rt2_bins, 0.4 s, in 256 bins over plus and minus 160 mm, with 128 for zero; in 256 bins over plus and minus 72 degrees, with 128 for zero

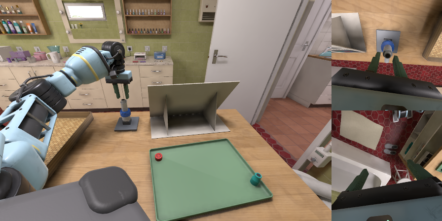R 355 -336 255, 0 0 -100, 0 100 0, 110. L 434 660 184, 2 0 -100, -66 75 -1, 35. Base. Head 48 32. Camera 186 67 477, 57 63 -53, 74 -67 0

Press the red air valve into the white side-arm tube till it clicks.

0 128 128 128 128 128 128 0 111 68 122 127 129 179 147 128 128 128 128 128
